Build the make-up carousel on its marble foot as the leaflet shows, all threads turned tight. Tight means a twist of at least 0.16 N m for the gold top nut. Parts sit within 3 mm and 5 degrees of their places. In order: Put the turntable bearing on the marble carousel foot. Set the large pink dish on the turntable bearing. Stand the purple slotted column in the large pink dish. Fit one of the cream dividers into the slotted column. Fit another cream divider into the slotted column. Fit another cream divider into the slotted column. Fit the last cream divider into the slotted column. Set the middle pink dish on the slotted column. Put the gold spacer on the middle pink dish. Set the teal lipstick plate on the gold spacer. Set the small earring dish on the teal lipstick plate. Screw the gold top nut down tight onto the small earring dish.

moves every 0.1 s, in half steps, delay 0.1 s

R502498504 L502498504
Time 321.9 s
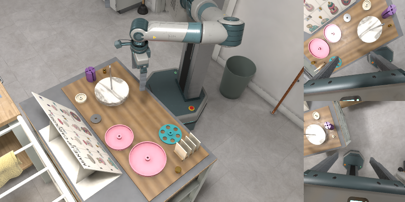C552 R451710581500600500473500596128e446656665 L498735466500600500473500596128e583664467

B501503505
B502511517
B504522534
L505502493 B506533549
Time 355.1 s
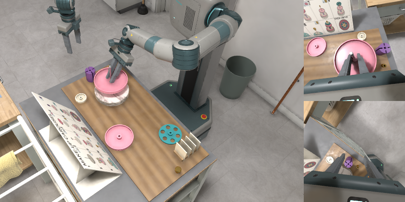C552 R415749528500600500536500593075e428680613 L462767488461586469438500578023e543681450

L503548501e492536498
L503530501
L503514501
hold
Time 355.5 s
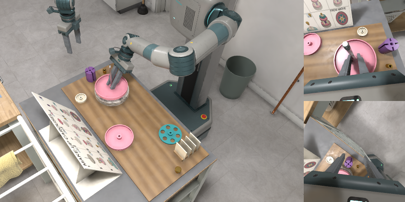C552 R414749528500600500536500593075e428680613 L462778488461586469438500578023e541688450

hold
R509504495 L503500501500500500516
R518512491 L503498501
R532528479 L503492501
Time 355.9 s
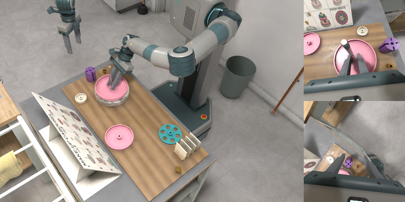C552 R415749528500600500536500593075e428680612 L462778488461586469438500578037e541689450

R545542469 L505482502500502500500
R560556459 L517474511501506497500
R569566452 L532474522503512496500
R569564452 L548478522503520494500
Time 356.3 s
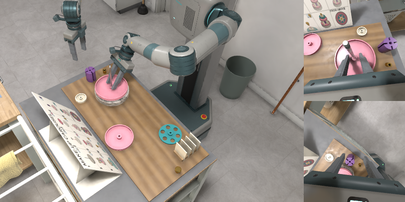C552 R422757522500600500537500593075e428683608 L463776489461587470439500580039e541687449

R563558457e509524448 L563484512505526493500
R548542470 L577488486506534490500e583480451
R533528480 L589490462507538487500e614482437
R519514490 L597490439507542487500e636484437
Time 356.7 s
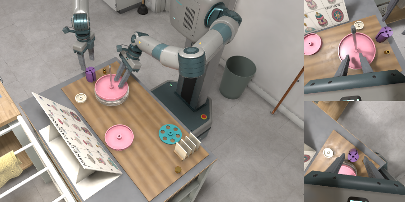C552 R432767515500600500536500593075e429687600 L474773490461589479453501588039e549684445

L599490427506544486500e651490438
L599490422504544486500e652490449
L600492420503544485500e647494461
L600492420501544486500e641498471
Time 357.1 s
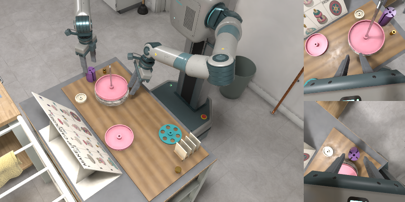C552 R434768514500600500536500593075e429688599 L491772477464593492478500597039e575681434

L601492417500544484481
L601490417500544484500
L601490417500544484500
L601490417498544483500
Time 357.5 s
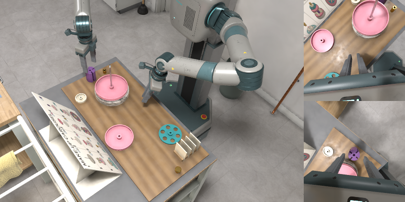C552 R434768514500600500536500593075e429688599 L508770463471596501504500600020e600681429

L601492417496544484500e597512503
L601492417494544485500e585512507
L601490417494544485500e582512509
L602488414494544485500e571516510
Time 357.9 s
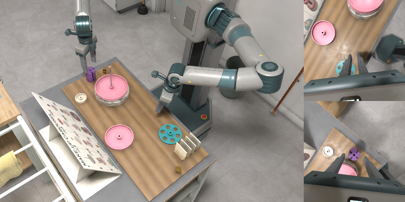C552 R434768514500600500536500593075e429688599 L526769448480598506530500595020e619684429

L602490414492544484500e565516511
L601490413490544485500e558514512
L599490413490546485500
L599488413491544487500
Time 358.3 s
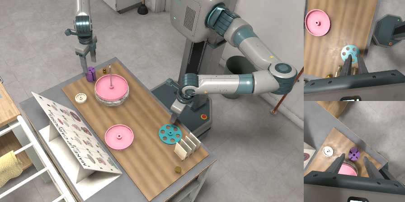C552 R434768514500600500536500593075e429688599 L543768432490599506554500584020e633687432

L594488416489542488500
L583490426490536490500
L569492438490530490500
L549494456492522493500
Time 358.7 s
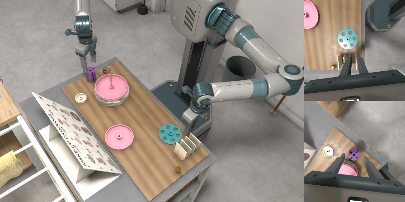C552 R434768514500600500536500593075e429688599 L559766418497600503572500569020e643691434

L532494471493514495500
L518496486496508497500
hold
hold
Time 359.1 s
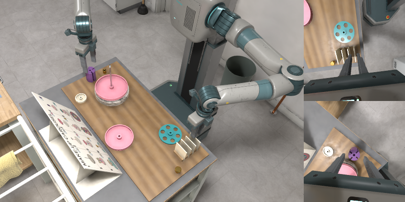C552 R434768514500600500536500593075e429688599 L564766413500600500578500563020e646693435

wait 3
R499498503 L498496505
R498498505
hold
hold
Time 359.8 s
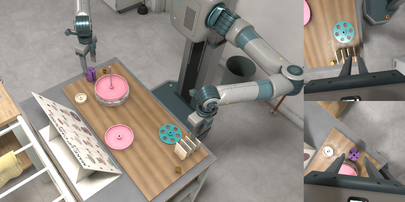C552 R434768514500600500536500593075e429688599 L564766413500600500578500562020e646693435

hold
hold
R501508502
R498520501
R498540501
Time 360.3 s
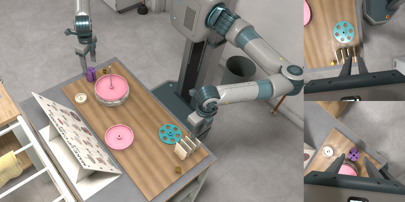C552 R433768514500600500536500593075e429688599 L564766413500600500578500562020e646693435

R498552501
R499554503
R499546503
R500532504
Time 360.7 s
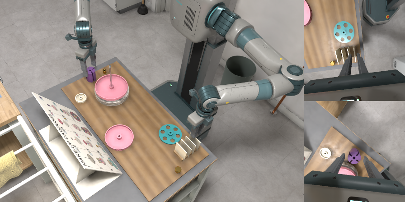C552 R433776514500600500536500593075e429693598 L564766413500600500578500562020e646693435

R502522504
R501512502
hold
hold
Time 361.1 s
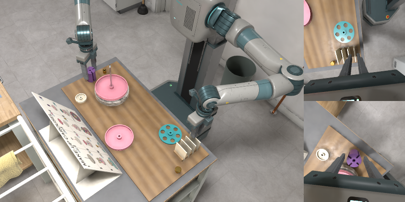C552 R433781514500600500536500593075e429696598 L564766413500600500578500562020e646693435

hold
R502500504500500500460
R502500504500500500460
R502498504500500500460
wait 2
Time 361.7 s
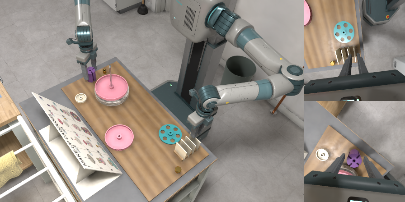C552 R433782514500600500536500593075e429696597 L564766413500600500578500562020e646693435

R499498503
R499500503500500500460
R499498503500500500490
R499498503500500500490
R499498503498500501490
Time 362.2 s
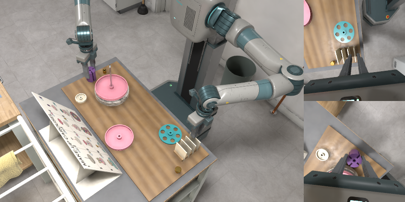C552 R433782514500600501536499593053e429696597 L564766413500600500578500562020e646693435

hold
hold
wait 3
R501488502
R502472504
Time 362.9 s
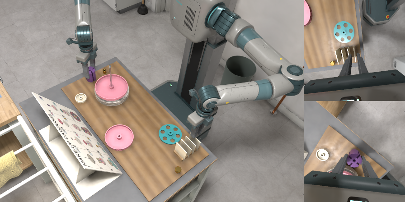C552 R433781514500600500537500593053e429696598 L564766413500600500578500562020e646693435

R502442504
R501414502
R505388497
R513374491e515434485
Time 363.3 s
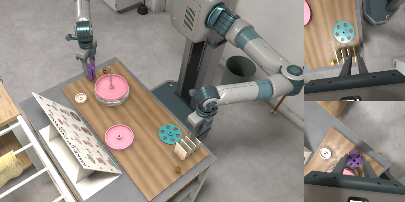C552 R433774514499600500536500593053e429692599 L564766413500600500578500562020e646693435

R524370481502498499500e522432473
R533372469502496499500e529432460
R546380455500492500500e534438445
R554390444500492500500
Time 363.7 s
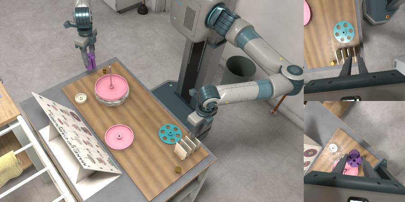C552 R436752511500600500536500593053e432680596 L564766413500600500578500562020e646693435

R565402434500490500500
R569410429500490500500
R569420429500490500500
R564428437498490501500
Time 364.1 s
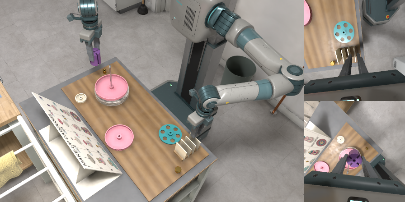C552 R446735500500600501530499595053e439671584 L564766413500600500578500562020e646693435

R550446453
R534462471498494501500
R516480487
hold
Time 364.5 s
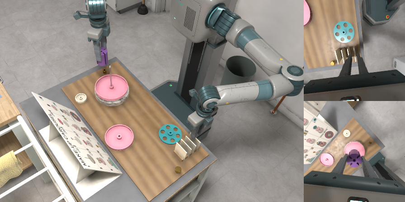C552 R456724490500600500526500597053e447666575 L564766413500600500578500562020e646693435

hold
R501498502
hold
hold
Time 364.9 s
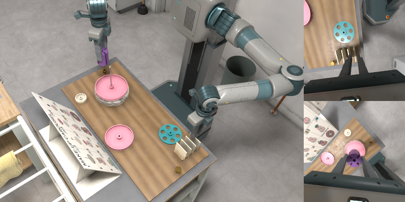C552 R456724489500600500525500597053e448665574 L564766413500600500578500562020e646693435

hold
R500498504
hold
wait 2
R507498505 L503506501
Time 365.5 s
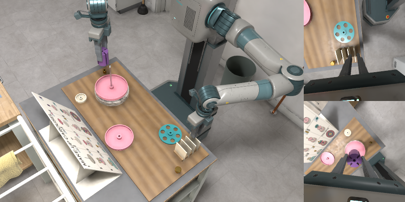C552 R456724489500600500525500597053e448665574 L564766413500600500578500562020e646693435

R514500506 L506516499
R526500507 L506534499
R536502508 L506546499
R536504508 L503548501
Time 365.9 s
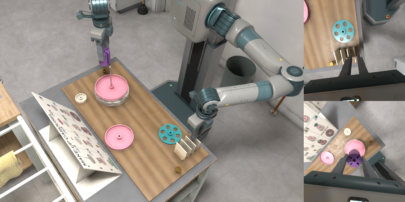C552 R459724489499600500525500597053e448665574 L565770413500600500578500562020e646694435

R526508507 L501540502
R514514506 L499528503498500501500
R507520505501498497500 L501518502
R503524505e499510494
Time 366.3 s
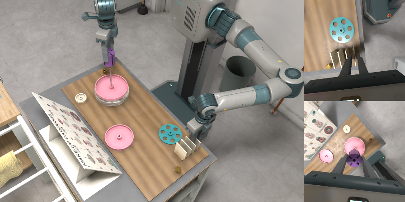C552 R463726490499600500525500597053e448665574 L565777413500600500578500562020e646696435

R500524504 L500504504
R499530503 L500500504
R499542503 L502500504500500500480
R500564504
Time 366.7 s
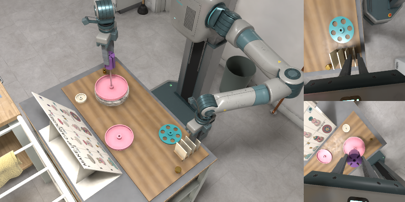C552 R463731490500600501524499597053e447667574 L565778413500600500578500562020e646696435

R502582504
R500596504
R499600503
R500602504
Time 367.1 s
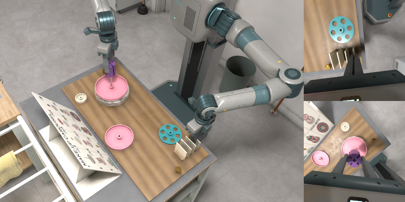C552 R463746490500600501524499597053e444674573 L565778413500600500578500562003e646696435

R500598504498502501500
R500582504
R499560503
R500540504
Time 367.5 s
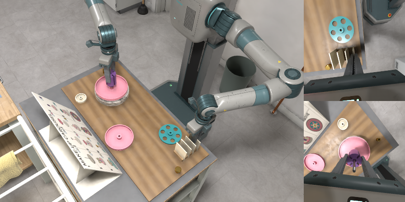C552 R464762490500600500525500597053e442684572 L565778413500600500578500562003e646696435

R500524504
R500512504
hold
hold
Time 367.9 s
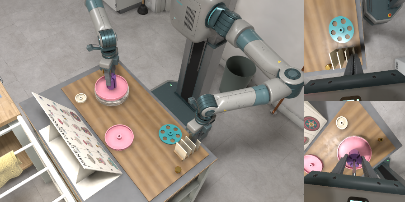C552 R464766490500600500525500597053e442687572 L565778412500600500578500562003e646696435

R500500504500500500517 L499484503
R500498504 L498470505
R499492503 L495450507
R499480503 L486438516
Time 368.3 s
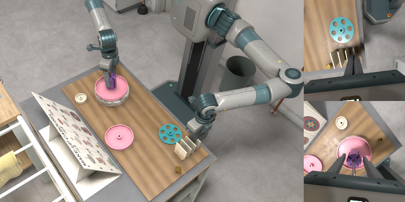C552 R463767490500600500525500597070e441687572 L565776413500600500578500562003e646696435

R497458504e506474499 L464434535
R491440505 L440438557500498500500
R476438510 L420446574
R458448518 L408456583e412452479
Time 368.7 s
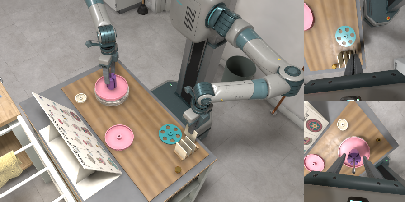C552 R462760490500600500525500597070e442683573 L558765419500600500578500563003e643693434

R442470535500504500500 L404464587500498500500
R433486556500508500500 L400468589
R428500581500514500500 L401470591500496500500
R425506598500520500470 L401470591e392456492
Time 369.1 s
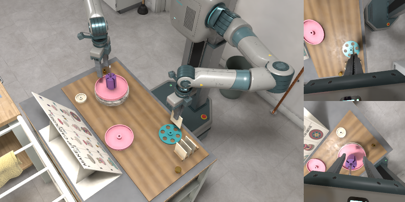C552 R453755496500600500528500596070e439680579 L541759433500600499577500564003e628685431

R426512607500522500500 L403470590e388454498
R428514611500524500500 L403470590501498502500
R429514613500524500500 L403470590
R431514614502524499500e473504607 L403470590503496501500
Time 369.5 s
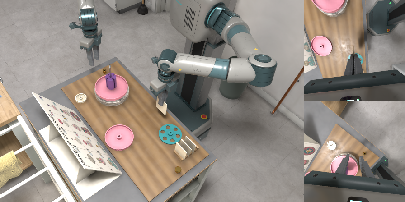C552 R440757514500600499540501592040e431681597 L524754448500600499576500565003e609677430

R431514614502524499500e478506604 L402470588
R432514611502522499500 L402470588501496502500
R436512602500520500500 L402470588e378466535
R445510588501518502500 L403470590e379468541
